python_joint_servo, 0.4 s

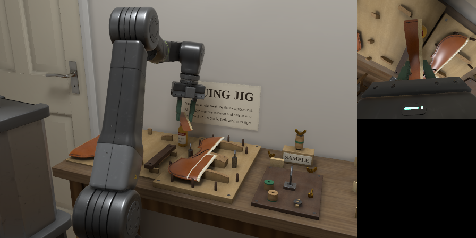R joints -16 35 62 6 91 -26, 579 101 134, -17 6 -98, 64 -75 -16, 34. Torso joints 302. Base. Camera -416 -460 507, 82 48 -31, 50 -86 -1
arm.servo_j([-0.271, 0.614, 1.081, 0.104, 1.589, -0.445])
arm.gripper.move(0.034)
torso.move(0.302)
base.move(0.000, 0.000, 0.000)

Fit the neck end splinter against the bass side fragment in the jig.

arm.servo_j([-0.125, 0.671, 1.007, 0.185, 1.637, -0.093])
arm.gripper.move(0.027)
